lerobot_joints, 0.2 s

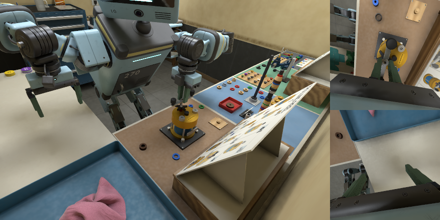R joints 68 128 -22 131 125 -82 20, 295 -439 210, 0 0 -100, 0 -100 0, 110. L joints 137 7 -84 90 -78 98 -5, 467 -36 175, 0 0 -100, 100 1 0, 19. Torso joints 289. Base. Camera 862 -513 577, -57 55 -61, 66 75 6
{"right_j1.pos": 68.0, "right_j2.pos": 128.2, "right_j3.pos": -22.1, "right_j4.pos": 130.8, "right_j5.pos": 124.7, "right_j6.pos": -82.2, "right_j7.pos": 20.0, "right_grip.pos": 100, "left_j1.pos": 136.6, "left_j2.pos": 6.9, "left_j3.pos": -83.8, "left_j4.pos": 90.0, "left_j5.pos": -77.8, "left_j6.pos": 97.6, "left_j7.pos": -5.1, "left_grip.pos": 17, "t1.pos": 288.8, "forward.pos": 0.0, "left.pos": 0.0, "turn_left.pos": 0.0}

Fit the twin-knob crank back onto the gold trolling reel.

{"right_j1.pos": 68.0, "right_j2.pos": 128.2, "right_j3.pos": -22.0, "right_j4.pos": 130.8, "right_j5.pos": 124.7, "right_j6.pos": -82.2, "right_j7.pos": 20.0, "right_grip.pos": 100, "left_j1.pos": 136.2, "left_j2.pos": 7.0, "left_j3.pos": -84.1, "left_j4.pos": 90.3, "left_j5.pos": -78.2, "left_j6.pos": 97.3, "left_j7.pos": -5.0, "left_grip.pos": 8, "t1.pos": 288.8, "forward.pos": 0.0, "left.pos": 0.2, "turn_left.pos": 0.0}
